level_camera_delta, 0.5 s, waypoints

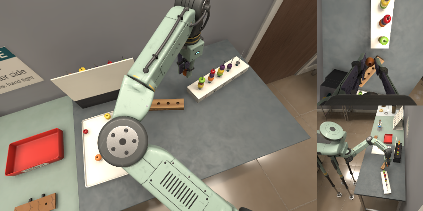R 60 477 406, 0 100 0, 55 0 -84, 23. Base. Camera 1486, -8 88 48, 100 10 0

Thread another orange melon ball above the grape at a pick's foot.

R680464573501500500497 B500500500
